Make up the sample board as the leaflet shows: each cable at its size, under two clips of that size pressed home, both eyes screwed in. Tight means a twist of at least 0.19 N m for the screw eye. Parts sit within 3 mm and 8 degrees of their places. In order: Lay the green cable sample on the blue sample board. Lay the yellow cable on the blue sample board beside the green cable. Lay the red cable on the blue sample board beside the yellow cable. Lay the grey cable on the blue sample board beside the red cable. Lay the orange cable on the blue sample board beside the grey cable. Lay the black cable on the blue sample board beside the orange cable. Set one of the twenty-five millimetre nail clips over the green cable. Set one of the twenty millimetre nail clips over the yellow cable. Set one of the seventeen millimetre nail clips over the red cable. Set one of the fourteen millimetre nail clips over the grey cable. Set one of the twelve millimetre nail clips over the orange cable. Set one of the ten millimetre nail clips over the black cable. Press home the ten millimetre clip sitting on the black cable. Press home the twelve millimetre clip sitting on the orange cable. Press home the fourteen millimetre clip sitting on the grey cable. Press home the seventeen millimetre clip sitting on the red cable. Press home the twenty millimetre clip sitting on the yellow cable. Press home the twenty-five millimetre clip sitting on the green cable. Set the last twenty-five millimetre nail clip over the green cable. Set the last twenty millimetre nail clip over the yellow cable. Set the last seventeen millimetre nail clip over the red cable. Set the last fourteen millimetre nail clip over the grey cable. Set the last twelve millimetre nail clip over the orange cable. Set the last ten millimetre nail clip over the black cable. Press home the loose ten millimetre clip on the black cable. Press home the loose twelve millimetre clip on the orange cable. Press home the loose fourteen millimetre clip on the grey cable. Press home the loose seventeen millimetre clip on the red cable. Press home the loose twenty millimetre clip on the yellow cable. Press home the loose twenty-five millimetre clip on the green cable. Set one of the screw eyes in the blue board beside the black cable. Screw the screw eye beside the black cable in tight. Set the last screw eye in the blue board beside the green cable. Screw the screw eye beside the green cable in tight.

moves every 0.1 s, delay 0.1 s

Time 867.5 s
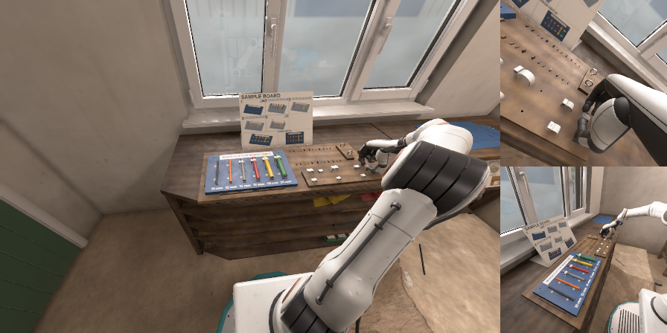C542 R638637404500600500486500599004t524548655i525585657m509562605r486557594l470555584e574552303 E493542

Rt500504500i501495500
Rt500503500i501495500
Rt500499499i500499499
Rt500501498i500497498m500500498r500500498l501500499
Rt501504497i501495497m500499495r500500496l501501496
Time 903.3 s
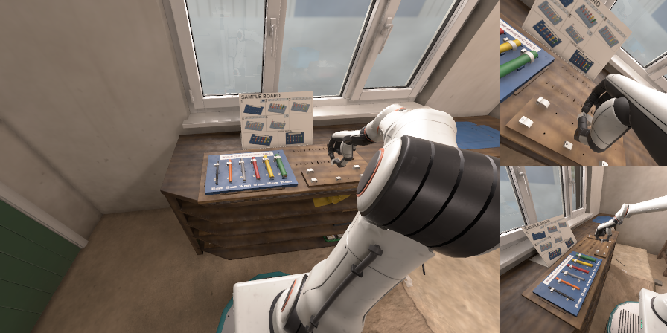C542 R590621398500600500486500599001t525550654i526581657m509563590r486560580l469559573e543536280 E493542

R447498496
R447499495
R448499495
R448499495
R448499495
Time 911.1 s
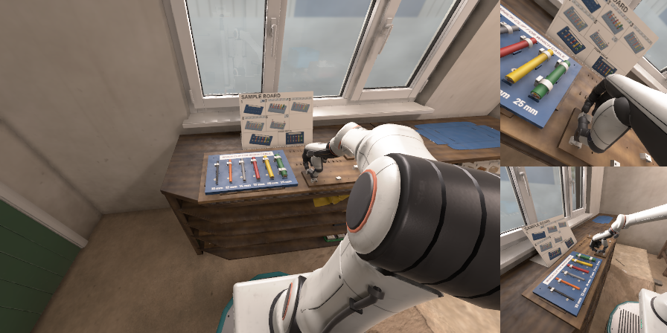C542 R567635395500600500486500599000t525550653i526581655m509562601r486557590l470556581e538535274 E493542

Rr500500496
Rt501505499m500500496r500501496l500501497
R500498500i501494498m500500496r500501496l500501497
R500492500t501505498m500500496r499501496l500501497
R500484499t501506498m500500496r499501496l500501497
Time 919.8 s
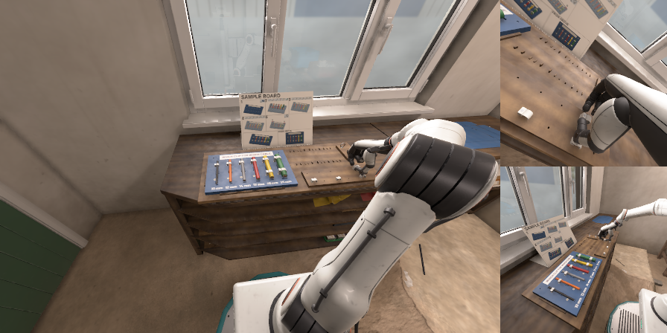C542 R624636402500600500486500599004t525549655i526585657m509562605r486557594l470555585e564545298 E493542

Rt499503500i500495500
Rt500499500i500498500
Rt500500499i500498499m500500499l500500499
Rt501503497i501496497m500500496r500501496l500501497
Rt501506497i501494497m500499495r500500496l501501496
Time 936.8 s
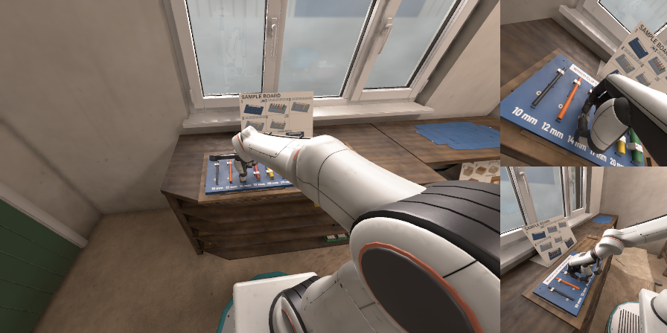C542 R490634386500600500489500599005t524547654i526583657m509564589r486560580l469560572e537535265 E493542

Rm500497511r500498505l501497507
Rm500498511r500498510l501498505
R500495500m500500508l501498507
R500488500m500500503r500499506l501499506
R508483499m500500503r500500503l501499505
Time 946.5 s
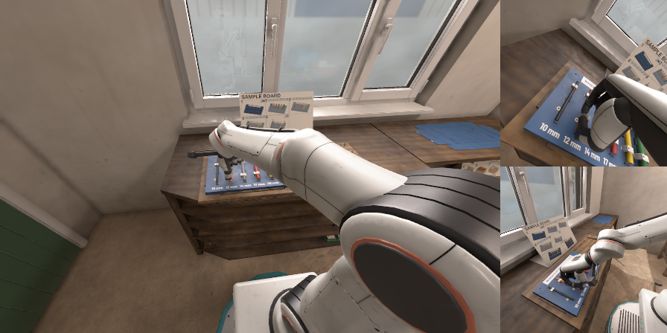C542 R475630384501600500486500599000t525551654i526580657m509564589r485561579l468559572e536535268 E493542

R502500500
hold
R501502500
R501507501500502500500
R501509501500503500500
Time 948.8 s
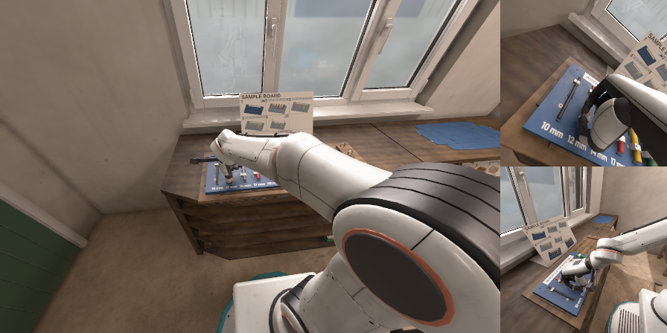C542 R475635384500600500489500599002t524550655i526580657m509564589r485561579l468559572e535535270 E493542

Rt500498500i500503500
Rt500497500i500503500
Rt500497500i499504500
Rt500499500i499504500
hold
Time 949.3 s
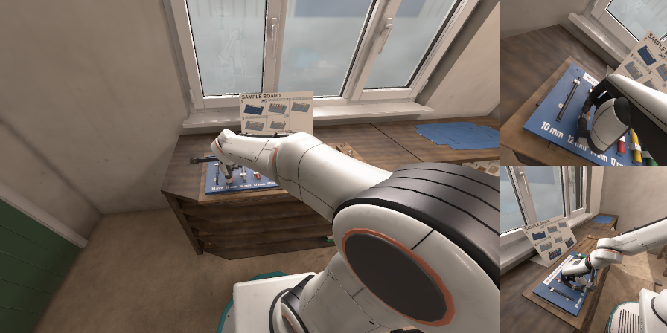C542 R475635384500600500489500599007t524546655i525585657m509564589r485561579l468559572e535535270 E493542

Ri500502500
R502495500
R502488500r501500500l499500500
R507482499i500501500m500499504r501499502l500499502
R519480499i499500500m500499508r501495505l501496504
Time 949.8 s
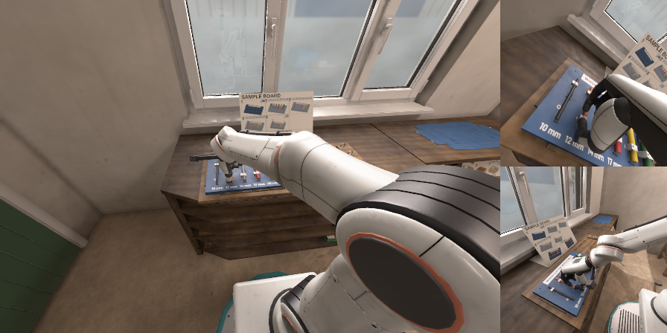C542 R477631384500600500489500599007t524547655i525587657m509564590r486561579l468559572e536535267 E493542

R533483499m500499508r500497509l501499506
R544492499i500499500m499500509r499499506l502497505
R550499499m499499507r499500504l501499507
R552500500499499500500m500498506r500500503l501499506
R552499499m500499504r500500503l501500505
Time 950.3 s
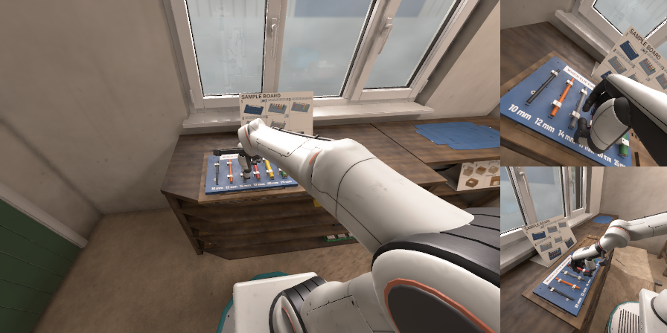C542 R500627385499600500488500599006t524547655i525587657m509562602r486557588l469555582e539535257 E493542

R552499499m500500503r500500503
R552500499r500500503
R552500499r500500503l500500501
R551500499
R551500499
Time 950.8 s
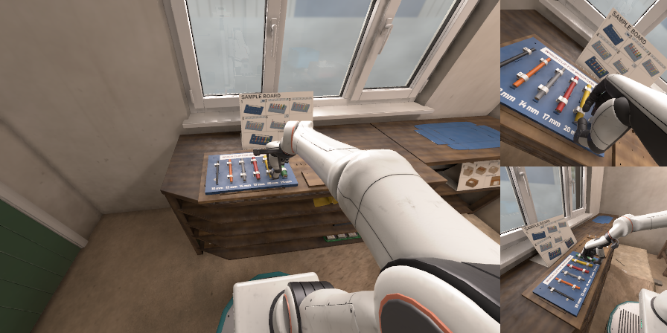C542 R528627385499600500488500599006t524547655i525587657m509561605r486558593l470555585e535536253 E493542

R551500499
R552500499500499499500
R552500499
R551501499
R551500499
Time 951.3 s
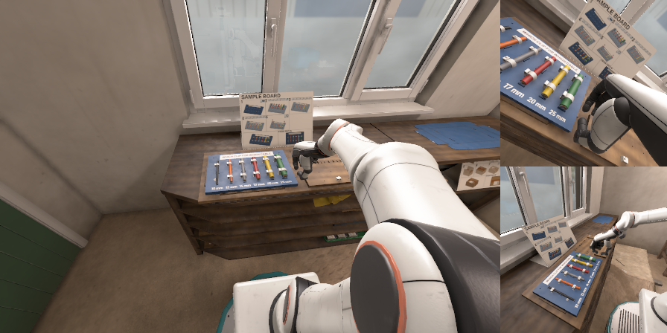C542 R556627385499600501487499599006t524547655i525587657m509561605r486558593l470555585e532535259 E493542

R552500499
R551500500499500499500
R550501500
R550500499
R549500499
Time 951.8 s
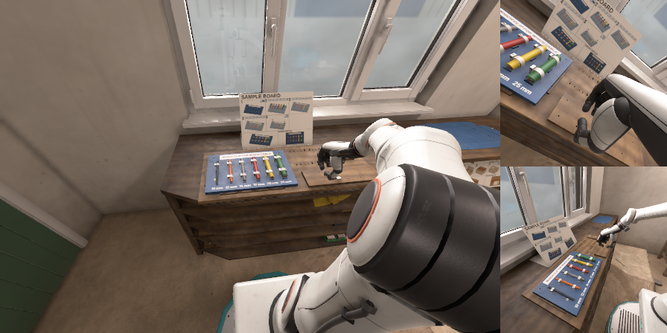C542 R585627385499600500486500599006t524547655i525587657m509561605r486558593l470555585e538535271 E493542

R540504499500500499500
R523512499
R509513500
R502506500
hold
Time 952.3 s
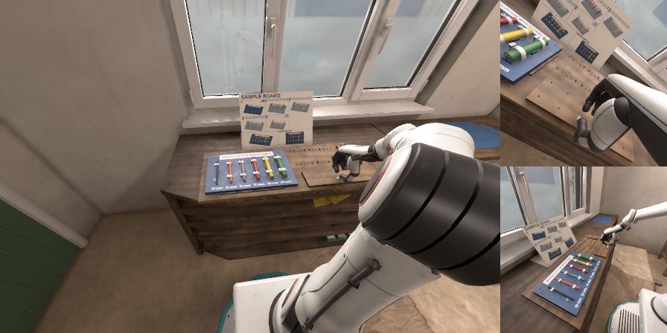C542 R597631385499600500486500599006t524547655i525587657m509561605r486558593l470555585e544536278 E493542

hold
hold
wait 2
R499500499
hold
hold
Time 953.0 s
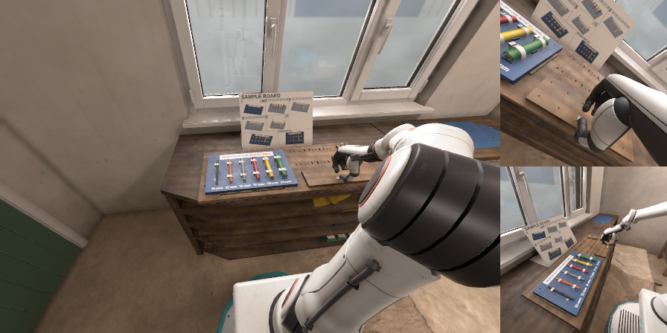C542 R597631385500600500486500599006t524547655i525587657m509561605r486558593l470555585e543536277 E493542

hold
R500506500
R500512500
R500515500
R500513499
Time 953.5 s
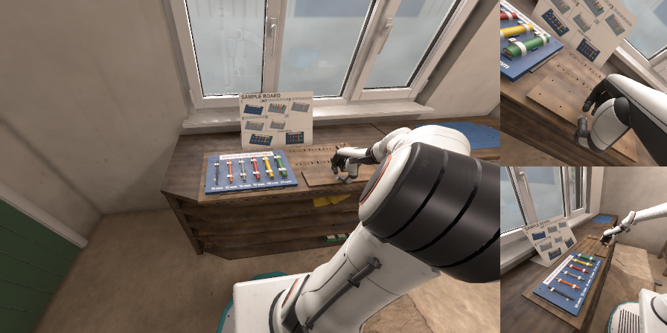C542 R597636385500600500486500599006t524547655i525587657m509561605r486558593l470555585e545536278 E493542

R500507499
hold
hold
Rt500503500i500497500
Rt500505500i500495500
hold
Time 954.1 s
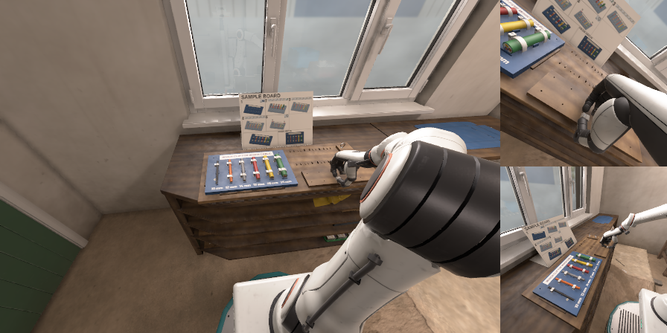C542 R597637385500600500486500599003t524549655i525585657m509561605r486558593l470555585e545536279 E493542

Rt500503500i501495500
Rt500503500i501495500
Rt500499499i500498499
Rt500501498i500497497m500500498r500500498l501500498
Rt501504497i501495496m500500495r500500496l501501496
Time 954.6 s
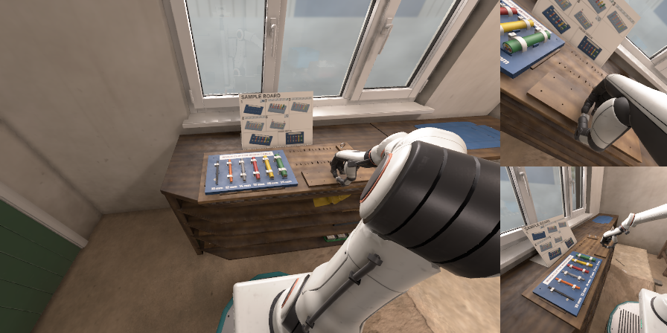C542 R597637385500600500486500599000t524550654i526581657m509561605r486558593l470555585e545536279 E493542

Rt501506497r500500496
Rt501506498i501495498m500500495r500500496l501501496
Rm500500496r500500496l501501496
Rm500500496r500501496
Ri501494498m500500496r500501496l500501497
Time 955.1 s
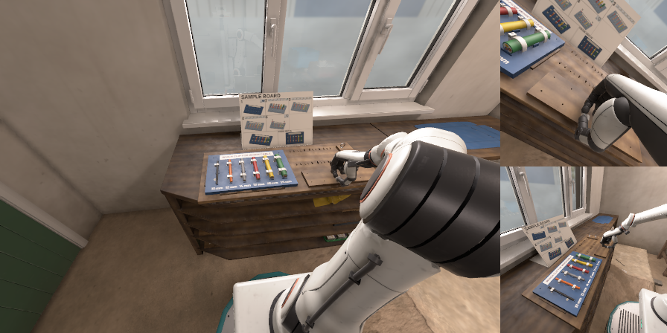C542 R597637385500600500486500599000t525552654i526580656m509562597r486558586l470557578e545536279 E493542

R499498500t501506498m500500496r500501496l500501497
R499491500m500500496r499501496l500501497
R499482500m500500496r499501496l500501497
R495472500
R487467500m500501497r500502498l500501498
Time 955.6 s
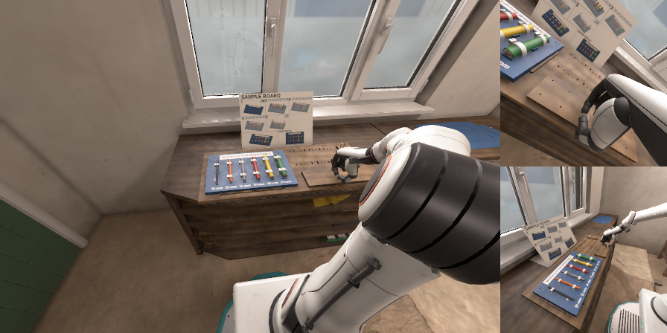C542 R596630385500600500486500599000t525552654i526580657m509562591r486559581l469559574e543535277 E493542

R470475499
R453489499m500502498r500502499
R446498499
R445499499
R445499499500499500500
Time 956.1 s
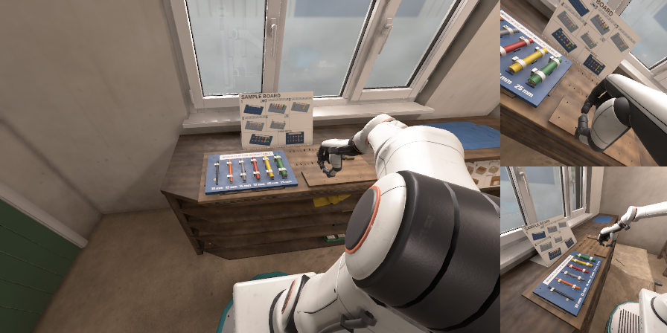C542 R572624384500600500487500599000t525552654i526580657m509564589r486561580l469559572e534535264 E493542

R445499499
R445500500
R446500500
R445500499
R445499499
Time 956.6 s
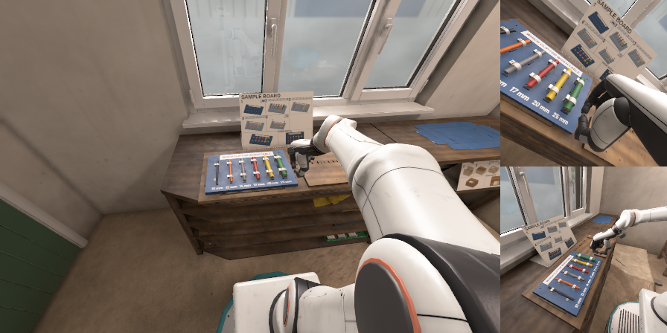C542 R542624384501600500486500599000t525552654i526580657m509564589r486561580l469559572e533536253 E493542

R445499499
R445499500
R446500500
R445500499
R445499499
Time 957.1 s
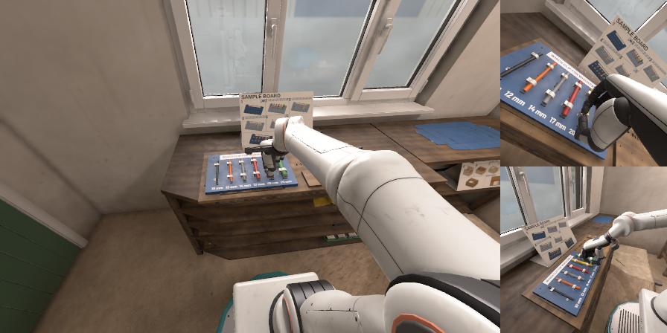C542 R511624383501600500486500599000t525552654i526580657m509564589r486561580l469559572e539536252 E493542

R446499500
R446500500
R445500499500500501500
R445499499
R445500500
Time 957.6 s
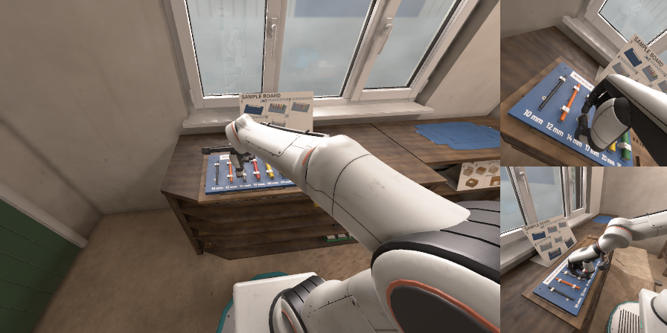C542 R480624382501600500486500599000t525552654i526580657m509564589r486561580l469559572e539535263 E493542

R448504500
R454508500
R471514499
R489519499
R499513499
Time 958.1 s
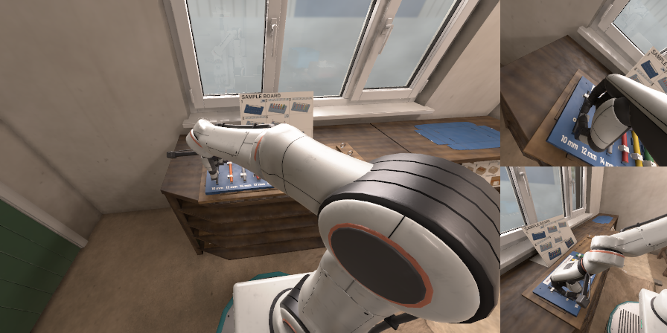C542 R460630382501600499486501599000t525552654i526580657m509564589r486561580l469559572e532535273 E493542

R501504500
R502499500
hold
hold
hold
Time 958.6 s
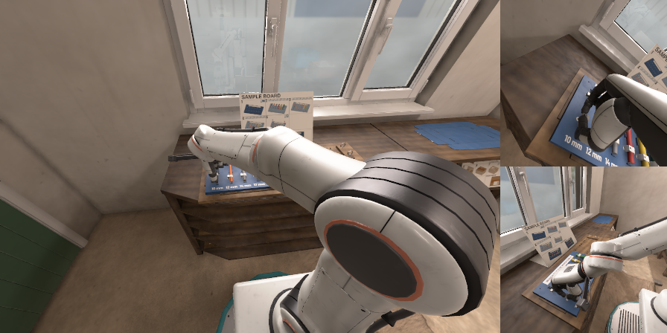C542 R460631382500600500486500599000t525552654i526580657m509564589r486561580l469559572e532535273 E493542

R502499500
R503499500
hold
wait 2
R500504500500502500500
R500508500501503500500
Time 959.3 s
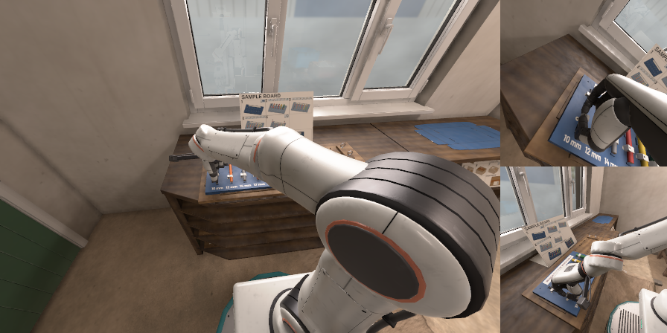C542 R461631382500600500486500599000t525552654i526580657m509564589r486561580l469559572e531535273 E493542

R501507499501503500500
R501504499500501500500
R501502500
R501503500
R501503500
